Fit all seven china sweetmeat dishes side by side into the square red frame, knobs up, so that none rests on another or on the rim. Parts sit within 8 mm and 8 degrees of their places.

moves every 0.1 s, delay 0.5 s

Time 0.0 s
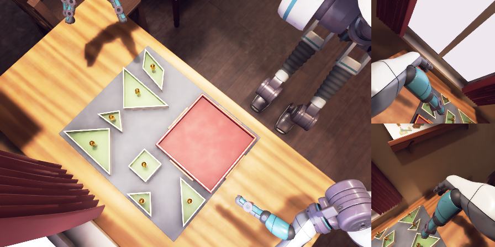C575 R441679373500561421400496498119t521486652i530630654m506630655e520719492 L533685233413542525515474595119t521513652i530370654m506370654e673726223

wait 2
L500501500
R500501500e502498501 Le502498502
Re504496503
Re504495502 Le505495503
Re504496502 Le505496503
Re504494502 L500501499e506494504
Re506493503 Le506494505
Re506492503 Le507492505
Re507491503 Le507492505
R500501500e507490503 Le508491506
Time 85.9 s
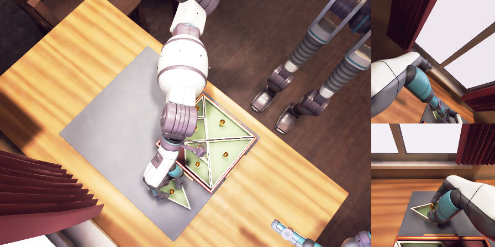C575 R491731258526586456415500448014t521534653i523582655m508554592e514704409 L549668220413542525515474595119t521514652i530370654m506370654e710673240

R503500499501519501500
R503500499501520500500
R502500500501520500500
R502500499501519500500e514506477
R502501499501517501500
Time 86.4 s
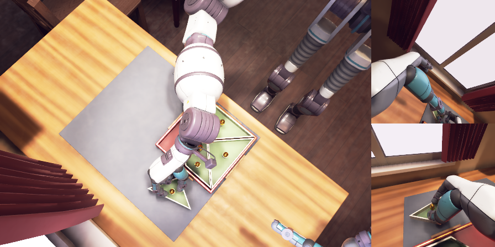C575 R491731258509586450402500481014t521534653i523582655m508554593e523713401 L549668220413542525515474595119t521514652i530370654m506370654e710673240

R502500499501515501500
R502500499501513500500
R502500499501511500500
R501500499501508500500
R500500500501506500500
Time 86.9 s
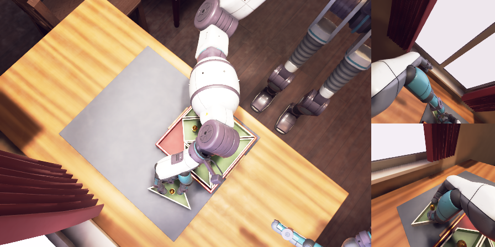C575 R492731258495586450401500511014t521534653i523582655m508554593e530717393 L549668220413542525515474595119t521514652i530370654m506370654e710673240

hold
R500500500
hold
hold
hold
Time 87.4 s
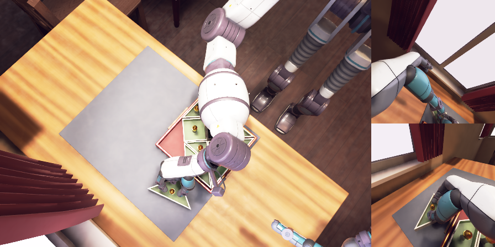C575 R492731257484587453406500533014t521534653i523582655m508554593e536718384 L549668220413542525515474595119t521514652i530370654m506370654e710673240

Rt500503500i500497500
Rt500504499m500500499
Rt500501500i500499500m500500499
Rt500501500i500499500
R500501500t500504499i500496499m500500499
Rt500502500i500498500m500500501
Rt500504500i500496500m500500501
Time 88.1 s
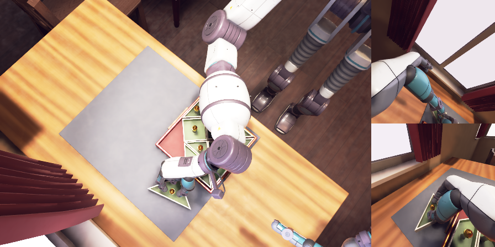C575 R492731257483587454406500535012t521535653i523581655m508554593e536718383 L549668220413542525515474595119t521514652i530370654m506370654e710673240

hold
Rt500503500i500496500
Rt500501500i501496500
Rt500499500i501496500
Rt500502499i500498499
Rt500506498i500496498m500500496
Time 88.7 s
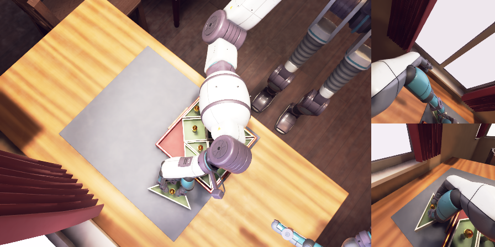C575 R492731257483587454406500535006t521539653i524577655m508554593e536718383 L549668220413542525515474595119t521514652i530370654m506370654e710673240

Rt500504499i500499499
Ri500498500m500500496
Rm500500496
Rm500500496
Rt501504500i501496499
R500495500m500500498
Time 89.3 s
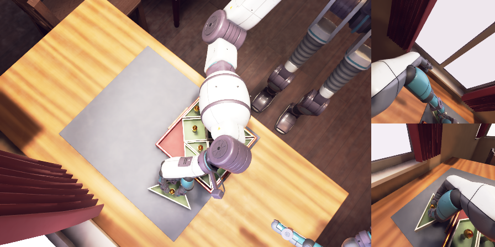C575 R492731257483587454406500535003t521541653i524574654m508555590e536718383 L549668220413542525515474595119t521514652i530370654m506370654e710673240

R500487500m500500498
R499477500500499501500t500505499i500495499e492493498
R499470501500495500500e487490501
R499470503500489500500t501506498i501494498m500500499e483490509
R498474505500484500500t501507498m500500498e481491518
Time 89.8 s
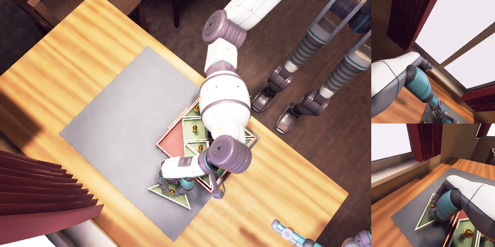C575 R492731258483587454406500535003t521541653i524574655m509555585e536718383 L549668220413542525515474595119t521514652i530370654m506370654e710673240

R498481508500481500500t501508498i501493498m500501497e480492525
R498484510500480500500i501492498m500501497e480492529
R498488512500480499500t502508498m500501497e481492532
R498491513500480499500e482491533
R497492513499480499500e483490533
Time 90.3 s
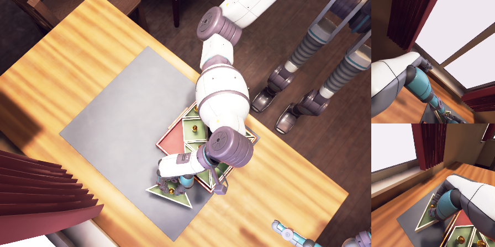C575 R492719258487587452403499525002t521541653i524573655m509555583e531715384 L549668220413542525515474595119t521514652i530370654m506370654e710673240

R498494513499479499500e483489533
R497495513499479499500e483488532
R498496513500480500500e484487530
R498497513500480500500e485485528
R498498512499480499500
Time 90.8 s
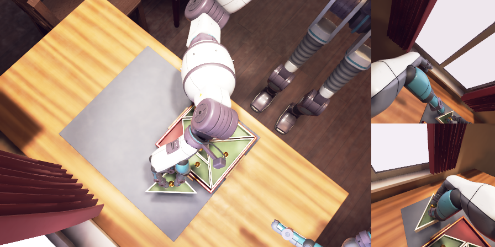C575 R492712263504587452400499491002t521542653i524573655m509556579e522711397 L549668220413542525515474595119t521514652i530370654m506370654e710673240

R497499512499479499500
R497500512500479499500
R497499512500480499500
R498500512500480499500
R498500512499480499500
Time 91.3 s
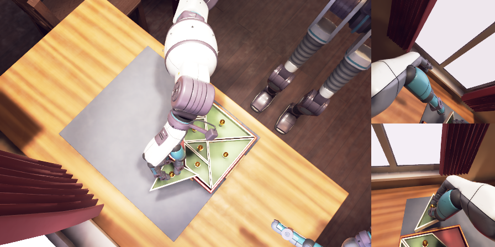C575 R491710270521588457411499454002t522542653i524573655m509556579e513703415 L549668220413542525515474595119t521514652i530370654m506370654e710673240

R498500512499480499500
R498500511500480499500
R498500511500480499500
R498500511500480499500
R498502512500480499500
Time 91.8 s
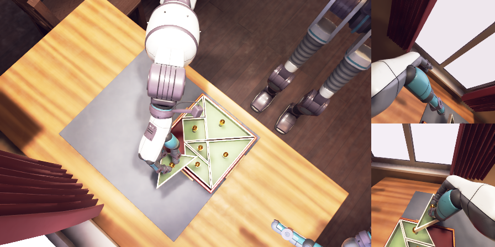C575 R491710276535588467432500426002t522542653i524573655m509556579e507695424 L549668220413542525515474595119t521514652i530370654m506370654e710673240

R498502513500479500500
R498503513500479500500
R499504513500480499500
R499505513500480499500
R499506513500481500500
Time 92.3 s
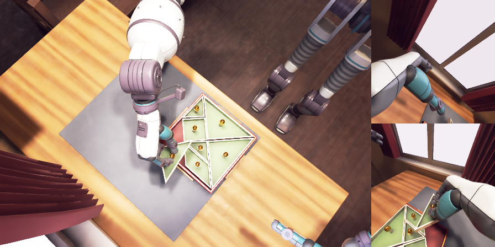C575 R491710283545588481461500408002t522542653i524573655m509556579e503690425 L549668220413542525515474595119t521514652i530370654m506370654e710673240

R499508512501482500500
R500511510501485499500
R500512508500487499500
R499513506500491500500
R499514503
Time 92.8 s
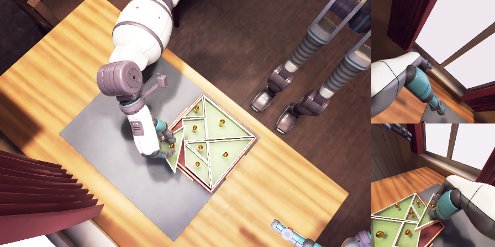C575 R491712289548588495492499400002t522542653i524573655m509556579e502689422 L549668220413542525515474595119t521514652i530370654m506370654e710673240

R500511501
R501507501501500500500
hold
R500500500
hold
